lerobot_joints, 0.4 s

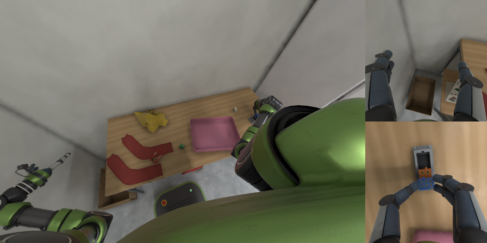R joints 60 24 80 22 -69 117, 397 -760 76, -7 -33 -94, -99 11 4, 25, tips 0 -21 144, 12 21 146, -12 21 147. L joints 58 12 98 69 -104 35, 519 548 172, 86 8 -51, 8 -100 -2, 126, tips 0 75 145, 12 -74 147, -12 -74 147. Torso joints 608. Base. Camera 98 -27 821, 51 -20 -84, -37 -93 0
{"right_j1.pos": 60.3, "right_j2.pos": 23.9, "right_j3.pos": 80.4, "right_j4.pos": 21.9, "right_j5.pos": -68.6, "right_j6.pos": 116.9, "right_grip.pos": 20, "right_thumb_x.pos": 0.0, "right_thumb_y.pos": -20.9, "right_thumb_z.pos": 144.4, "right_index_x.pos": 11.5, "right_index_y.pos": 21.2, "right_index_z.pos": 146.3, "right_middle_x.pos": -11.5, "right_middle_y.pos": 21.0, "right_middle_z.pos": 146.6, "left_j1.pos": 57.7, "left_j2.pos": 11.8, "left_j3.pos": 97.5, "left_j4.pos": 69.1, "left_j5.pos": -103.8, "left_j6.pos": 35.2, "left_grip.pos": 100, "left_thumb_x.pos": 0.0, "left_thumb_y.pos": 75.2, "left_thumb_z.pos": 145.4, "left_index_x.pos": 11.5, "left_index_y.pos": -74.1, "left_index_z.pos": 146.5, "left_middle_x.pos": -11.5, "left_middle_y.pos": -74.1, "left_middle_z.pos": 146.5, "t1.pos": 607.6, "forward.pos": 0.0, "left.pos": 0.0, "turn_left.pos": 0.0}

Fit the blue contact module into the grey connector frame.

{"right_j1.pos": 60.3, "right_j2.pos": 23.8, "right_j3.pos": 79.7, "right_j4.pos": 22.1, "right_j5.pos": -67.9, "right_j6.pos": 116.7, "right_grip.pos": 8, "right_thumb_x.pos": 0.0, "right_thumb_y.pos": -9.7, "right_thumb_z.pos": 140.7, "right_index_x.pos": 11.5, "right_index_y.pos": 11.5, "right_index_z.pos": 143.5, "right_middle_x.pos": -11.5, "right_middle_y.pos": 10.4, "right_middle_z.pos": 143.6, "left_j1.pos": 57.7, "left_j2.pos": 11.8, "left_j3.pos": 97.5, "left_j4.pos": 69.1, "left_j5.pos": -103.8, "left_j6.pos": 35.2, "left_grip.pos": 100, "left_thumb_x.pos": 0.0, "left_thumb_y.pos": 75.2, "left_thumb_z.pos": 145.4, "left_index_x.pos": 11.5, "left_index_y.pos": -74.1, "left_index_z.pos": 146.5, "left_middle_x.pos": -11.5, "left_middle_y.pos": -74.1, "left_middle_z.pos": 146.5, "t1.pos": 607.7, "forward.pos": 0.0, "left.pos": 0.0, "turn_left.pos": 0.0}
